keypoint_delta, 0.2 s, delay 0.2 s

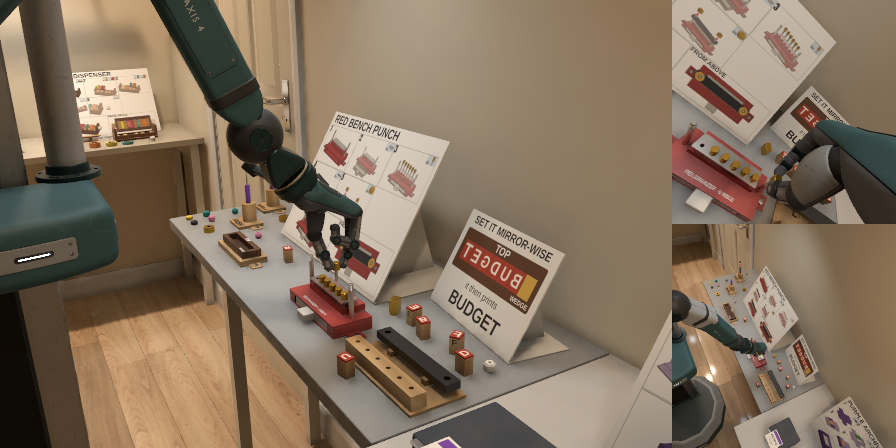R -10 358 879, 1 100 0, 94 -1 35, 0, tips 15 35 124, 16 57 125, 7 45 63. Base. Camera 474, -1 32 95, 100 3 0

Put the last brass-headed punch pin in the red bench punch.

R472510586506499501495499502t501510497i501491497m500500500 B500500500
